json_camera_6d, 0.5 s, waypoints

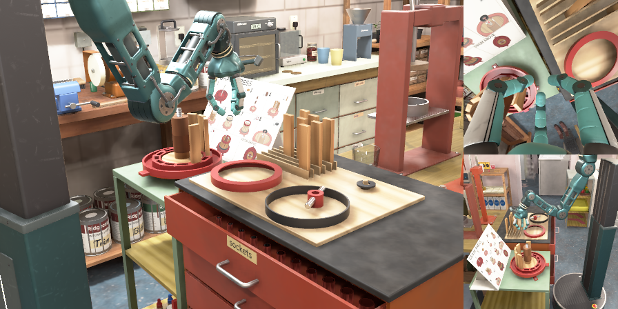R -3 -124 1423, 11 95 29, -36 31 -88, 29, tips 0 -23 153, 20 11 153, -20 11 152. Base. Camera 481, -4 -95 -32
{"arm": {"position": [-0.003, -0.124, 1.423], "rotation": [0.925, 0.006, -0.380, -0.363, 0.309, -0.879], "gripper": 0.029, "thumb": [0.000, -0.023, 0.153], "index": [0.020, 0.011, 0.153], "middle": [-0.020, 0.011, 0.152]}, "base": [0.000, 0.000, 0.000]}

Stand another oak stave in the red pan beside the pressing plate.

{"arm": {"position": [0.137, -0.096, 1.283], "rotation": [0.639, 0.078, -0.765, -0.732, 0.364, -0.575], "gripper": 0.030, "thumb": [0.000, -0.023, 0.153], "index": [0.020, 0.012, 0.153], "middle": [-0.020, 0.011, 0.153]}, "base": [0.000, 0.000, 0.000]}
